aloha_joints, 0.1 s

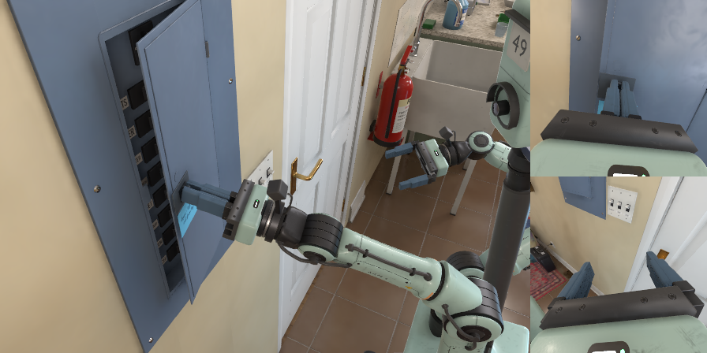R joints -17 -55 -16 123 23 48 102, 190 -242 1196, 78 56 -26, 62 -73 29, 94. L joints 61 -20 47 71 19 5 159, 432 326 1470, 94 24 24, 25 -97 0, 6. Torso joints 248. Camera 80 723 1944, 36 -67 -65, -88 -47 -1
[1.058, -0.354, 0.820, 1.237, 0.330, 0.087, 2.784, 0.07, -0.293, -0.962, -0.286, 2.147, 0.409, 0.832, 1.787, 1.00, 0.248]

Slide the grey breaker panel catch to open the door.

[1.186, -0.484, 0.810, 1.292, 0.382, 0.083, 2.865, 0.00, -0.294, -0.962, -0.287, 2.147, 0.410, 0.832, 1.787, 1.00, 0.248]
